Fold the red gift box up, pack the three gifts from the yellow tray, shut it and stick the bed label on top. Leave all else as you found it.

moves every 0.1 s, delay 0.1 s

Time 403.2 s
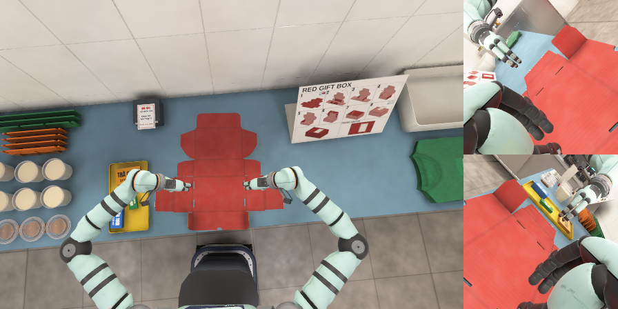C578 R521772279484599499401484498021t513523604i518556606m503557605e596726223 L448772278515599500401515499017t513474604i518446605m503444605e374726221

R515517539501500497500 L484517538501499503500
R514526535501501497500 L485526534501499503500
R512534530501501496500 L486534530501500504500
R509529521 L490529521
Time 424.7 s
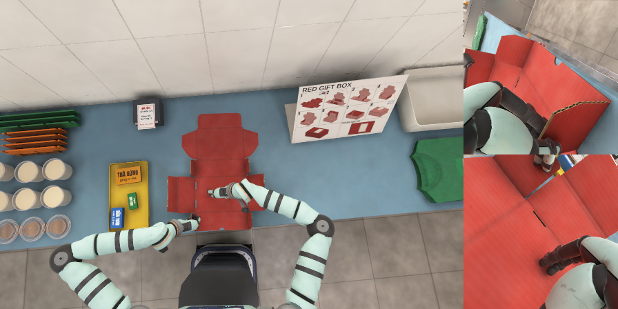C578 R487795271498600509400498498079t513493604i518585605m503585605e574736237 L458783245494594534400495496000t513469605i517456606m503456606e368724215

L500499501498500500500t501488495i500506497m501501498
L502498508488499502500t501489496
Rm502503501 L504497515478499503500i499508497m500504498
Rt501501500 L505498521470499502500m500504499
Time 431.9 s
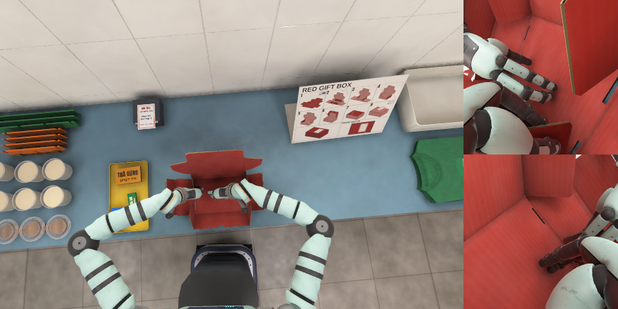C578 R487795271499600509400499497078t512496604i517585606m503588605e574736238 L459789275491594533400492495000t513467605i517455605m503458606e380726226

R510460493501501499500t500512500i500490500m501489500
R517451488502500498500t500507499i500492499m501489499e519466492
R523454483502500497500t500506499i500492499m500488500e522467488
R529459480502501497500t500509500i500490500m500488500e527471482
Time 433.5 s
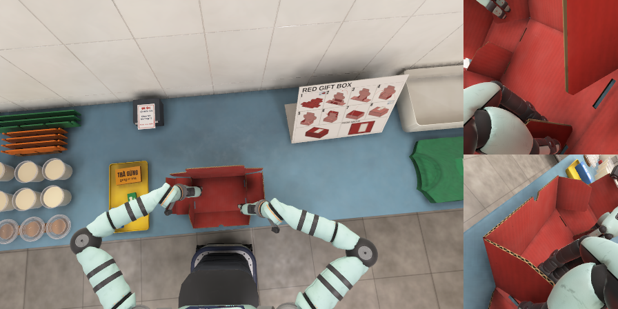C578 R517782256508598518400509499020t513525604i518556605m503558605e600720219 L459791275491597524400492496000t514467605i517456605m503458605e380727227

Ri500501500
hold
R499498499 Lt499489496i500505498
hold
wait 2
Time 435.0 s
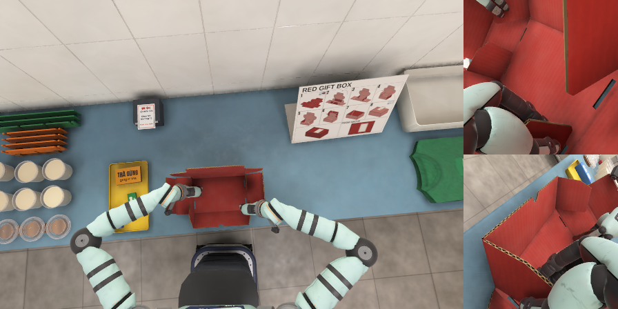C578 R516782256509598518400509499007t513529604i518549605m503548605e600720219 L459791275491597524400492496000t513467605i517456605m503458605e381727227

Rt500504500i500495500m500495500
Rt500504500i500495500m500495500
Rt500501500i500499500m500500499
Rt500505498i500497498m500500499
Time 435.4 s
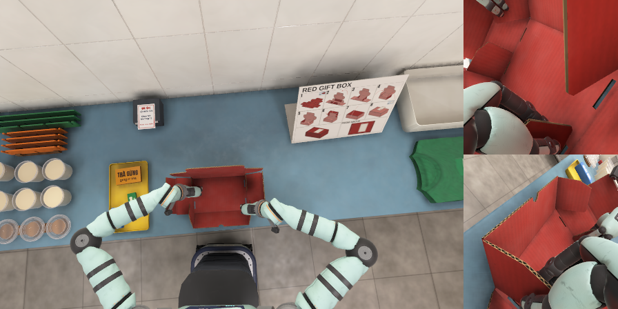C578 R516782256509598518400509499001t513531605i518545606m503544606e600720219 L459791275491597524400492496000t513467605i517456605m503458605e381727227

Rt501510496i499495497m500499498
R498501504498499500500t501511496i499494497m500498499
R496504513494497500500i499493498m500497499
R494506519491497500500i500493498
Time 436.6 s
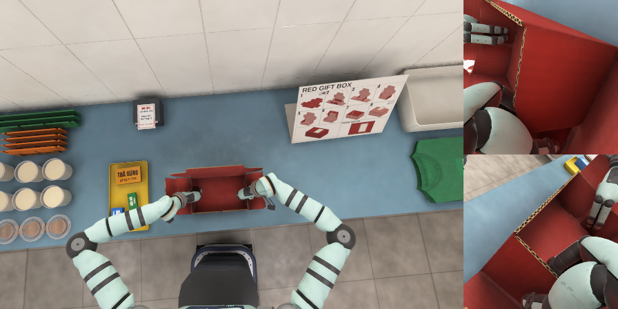C578 R513790267509599492401509493000t513532604i518543605m504544605e588728230 L458791275489586549401492490000t512467604i517455604m503456606e377728224

L500502498517499501500e494530490
L500501498513500501500
L499501499
R501501499 L499501500502499501500
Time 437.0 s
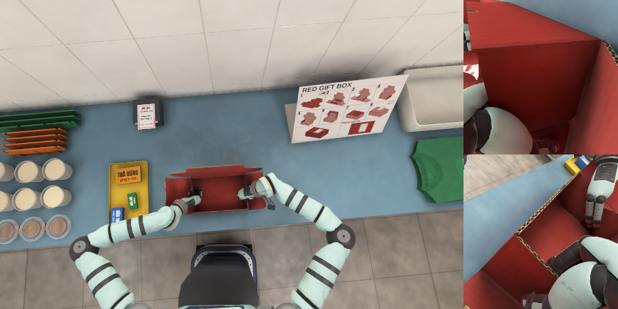C578 R513790267509599492401509493000t513532604i518543605m504544605e588728230 L458791275488575565401494489000t512467604i517455604m504456606e373739220

hold
hold
L500500500500500500500
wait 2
R500499500t501505499i500497499m500498499
R500498500t501500500i500499500m500499500 Lt501489496i500504499
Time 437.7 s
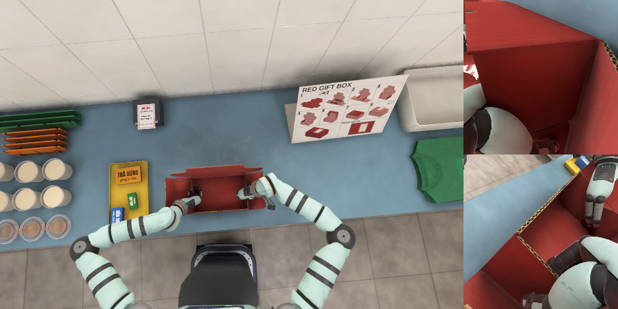C578 R514790267509599492401509493000t513532604i518543605m504544605e588728230 L458791275487574566401494488000t512467604i517456604m504456606e373740220

R500498500t500499500i500501500m500501500
R500495499501500501500t500501500i499500500
R501475500505500504500t499500500i500501500m500501500e507488495
R502454502509500508500t499499500i500501500m500502500
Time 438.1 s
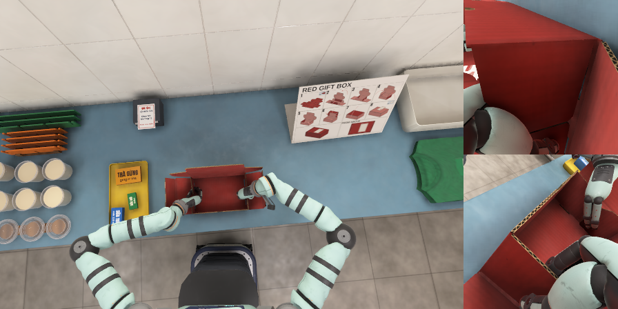C578 R513789267509599493401508493002t514530605i518544606m504545605e588728230 L458791275487574566401494488000t512467604i518455605m504456606e373740220

R508447504509500511500t499493499i500511499m500508500 Lt502489497m500507497
R515448506508499513500t500487499i500515499m500514500
R522454508507499515500t500483500i500519500m500516500
R529461509505498516500t500485500i500515500m500515500
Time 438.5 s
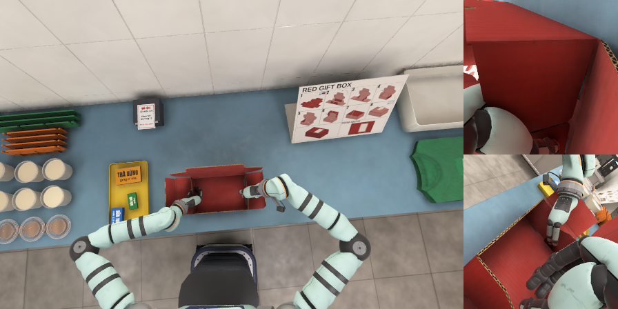C578 R517768270493600507400494493015t513525604i518552605m504552605e596720223 L458791275487574566401494488000t512467604i518455605m504456606e373740220

R538475507502494519500t500491500
R546490505500491522500t500496500m499505500
R549502503498489524500
R545513501497488523500
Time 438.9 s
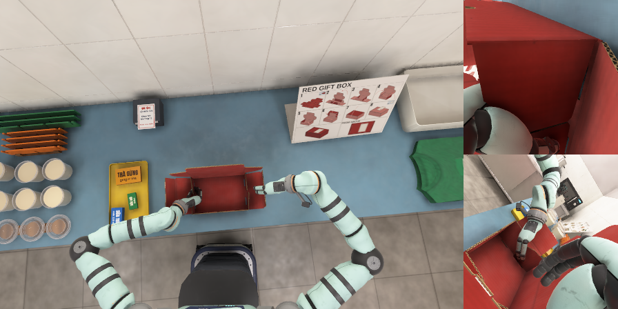C578 R532756273465593509407466484043t513511604i518567605m504567605e605723213 L458791275487574566401494488000t512467604i518455605m504456606e373740220

R531530501497492517500
R517540500497496508500
R507528499
R501509499 Lt503489496m500507496
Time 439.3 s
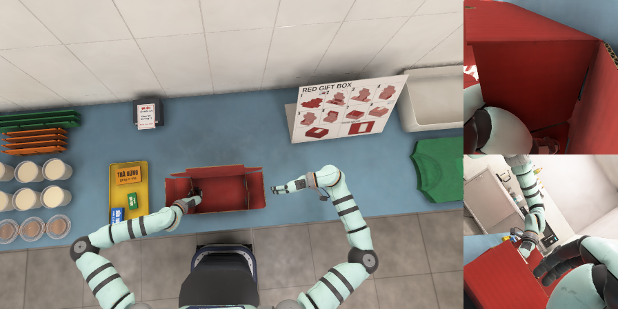C578 R546768273442581500421444475044t513511604i518567605m503567605e605734212 L458791275487574566401493488000t512467604i518455605m504456606e373740220

R499501499500500500500
R499499499
hold
R498501499 Lt503486495i499506498m501508496
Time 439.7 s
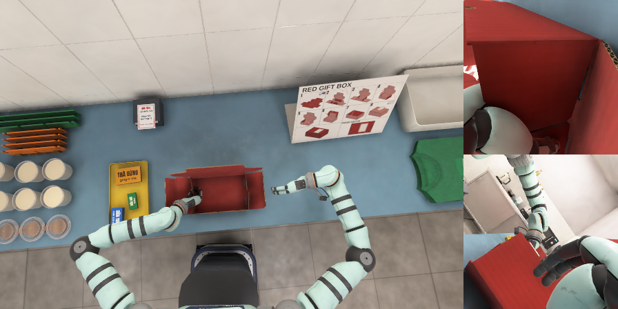C578 R546770273441581499422443475044t513511604i518567605m503567605e605735212 L458791275487574566401493488000t513467604i518455605m503456606e373740220

R492512500500499502500 Lt504478489i499512495m501511493
R484521501499499503500 Lt505473485i499515493m501513492
R478518500499499503500 Lt505473485i499515492
R475510498500500503500 Lt504473485i499516492m500514491
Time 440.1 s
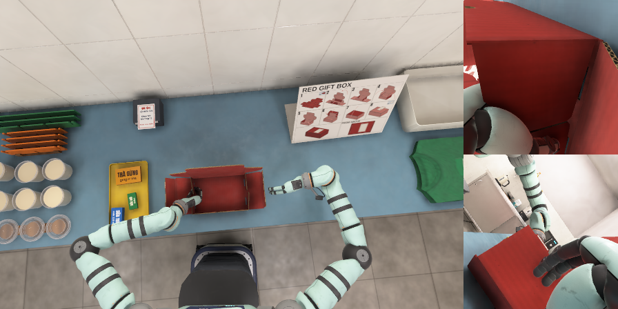C578 R542776274439580498423441475044t513511604i518567605m503567605e603739214 L458791275487574566401493488000t513466604i517456605m504457606e373740220

R473503497500500502500 Lm501514492
R473499496500500502500
R475497497500500502500
R476496497499500502500
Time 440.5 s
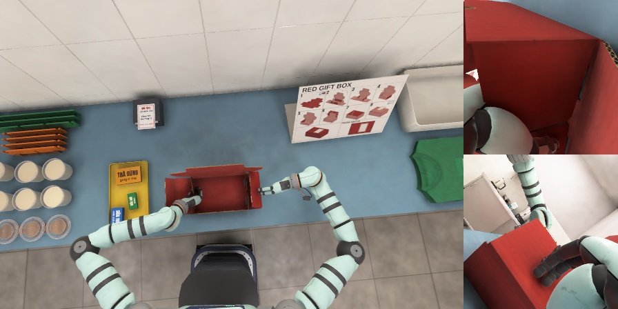C578 R531778273436577498426438475044t513511604i518567605m503567605e600743216 L458791275487574566401493488000t513466604i517456605m503457606e373740220

R477495497m501501500
R478495497
R480495498
R482495498i500500501
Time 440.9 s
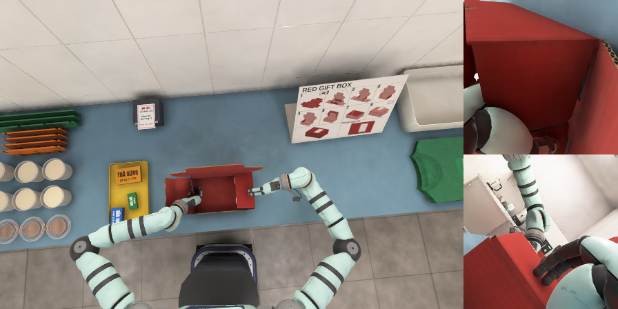C578 R521777272435576497427436476044t513511604i518567605m504568605e598745219 L458791275487574566401493488000t513466604i517456605m502457606e373740220

R484496498m499500500
R486497498501500499500t500503500i500498500m499497500
R489498498502501496500t500508500i500495500m500498500
R491501498503502491500
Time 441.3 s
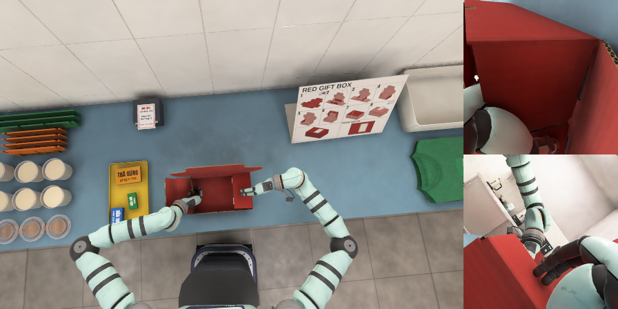C578 R514776272436576497426437475045t513510604i518568606m503567605e596745220 L458791275487574566401493488000t513466604i517456605m502457606e373740220

R494505498505504488500t500508499i500495499m500499499
R496509498508507487500t501507499i500495499m500497500
R498513498509508487500i500494499
R499514499509507487500m500497500
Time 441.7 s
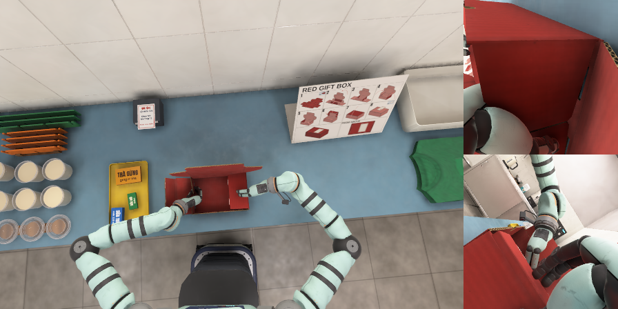C578 R512779272449586507416452476035t512517604i518564605m504565605e597740220 L458791275487574566401494488000t513466604i517456605m502457606e373740220

R499514500509508487500t500504500
R499514500508508488500i500496500m500498500
R501513500508508488500t500504500i500495500m500498500
R503511501508507488500t500505499i500494499m500497499e497480505 Lt504473486i499515493m502514491
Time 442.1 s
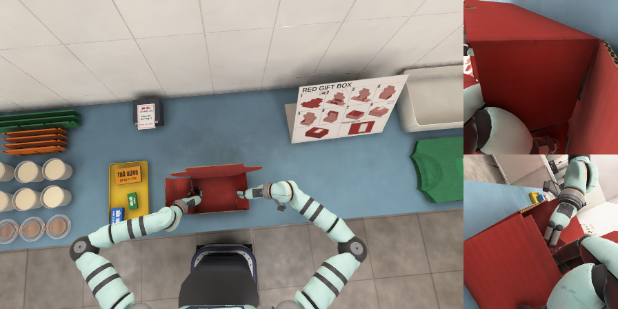C578 R512786272468592524406472482028t513521604i518561605m504562605e599735220 L458791275487574566401494488000t513466604i517456605m502457606e373740220

R505506501505505491500t501507499i500493499m500496500
R506503500501503495500t501507499i500492499m500496500 L499501500
R505502500500501497500t501506499i499491499
Rt500506498i499490498m500495499
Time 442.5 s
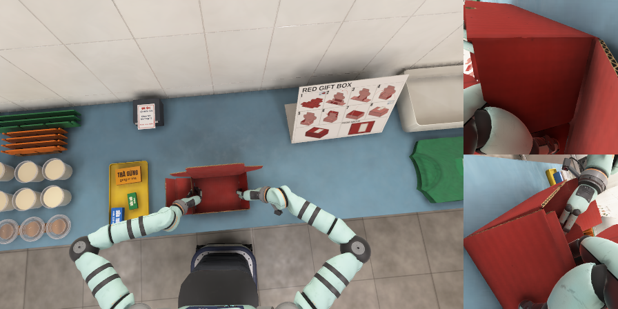C578 R514789273483593533402486488021t513526603i518561605m504560605e599728221 L457791275488574566401494488000t513466604i519456605m504457606e373739220

R503501500i499489497
Rt501507498i500488497m500494498
R502503500t501508498m500494498
R501507500t501509497i500488497m500494498
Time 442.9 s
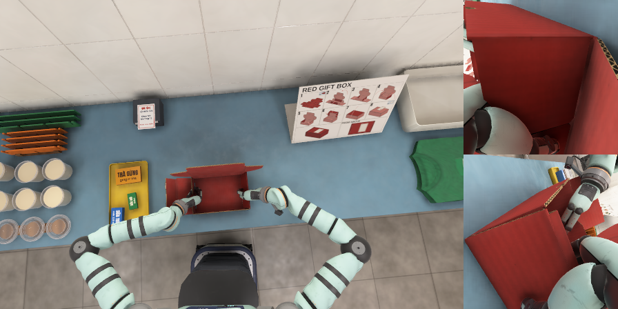C578 R514789273484593533402487488017t513529602i517558605m503558605e599728221 L458791275487574566401494488000t513466604i519457605m504457606e373740220

R501508499t502509497
Rt502511497i500489498m500495499
Rt503511496
Rt503512496i500489497m500495499 Lt505472485m501515491
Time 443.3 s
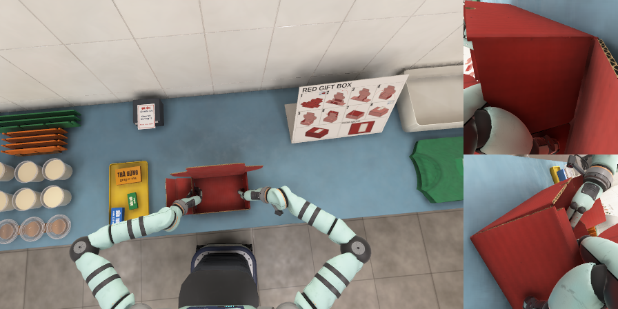C578 R515790273484593534402487488011t512531602i517554604m503554603e599728221 L458791275487574566401494488000t513466604i519457605m504457606e373740220

Rt504514495i499488496m500495499
hold
Rt504516494i499487496m501494499
R501503500t503512496i500491497m501496499
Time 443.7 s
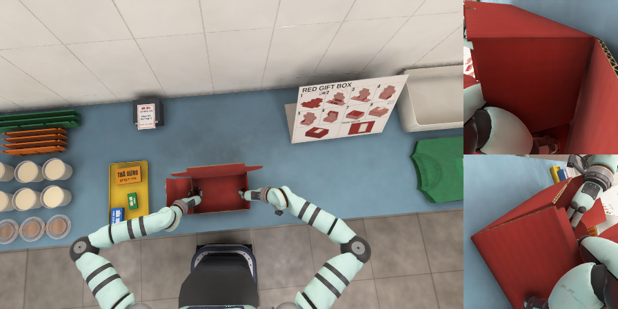C578 R515790273484593534402487488008t512532602i517552604m503553604e599728221 L458791275487574566401494488000t513466604i519457605m503457606e373740220

R503501501499499500500t501503499i500498500m500499500
R504498502499498500500t500499500i500501500m499501500
R504496502t500497500i500501499m499501499
R502494501t500497500i500500499m500501499
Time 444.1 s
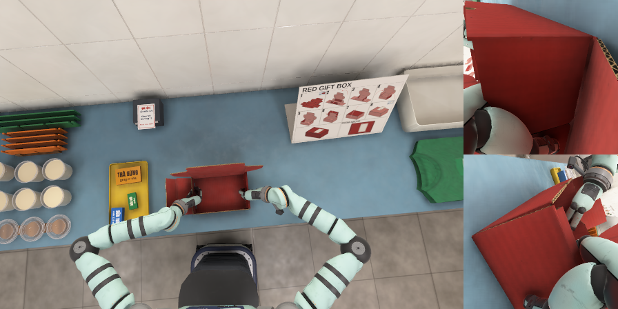C578 R516790273483593533402487487010t512532602i517554605m503554605e599729220 L458791275487574566401494488000t513466604i519457605m503457606e373740220

hold
R501497499
Rt500498501i501501500m501501500
Rt501498503i501502501m500501501
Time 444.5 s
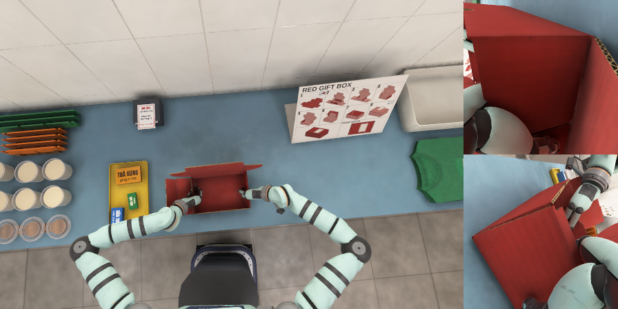C578 R516789274483593533402487487015t512530602i517557605m503557604e599728220 L458791275487574566401494488000t513466604i519457605m503457606e373739220

Rm500501501
Ri500501500
Rt501504501
Rt500505500
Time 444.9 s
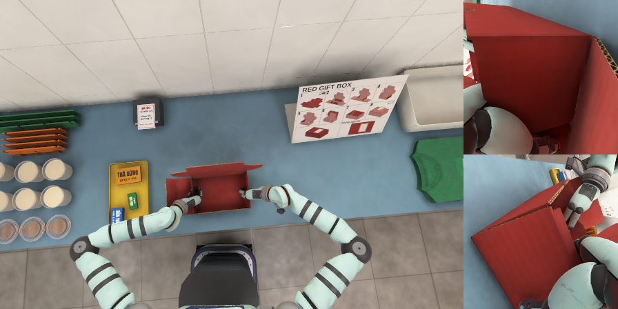C578 R516789274483593533402487487020t512527605i518560606m503560606e599728220 L458791275487574566401493488000t513466604i519457605m503457606e373739220

Rt500505500
Rt500506499i500500501m500499499
Ri500500501
Rt500504498i500497499m500497499
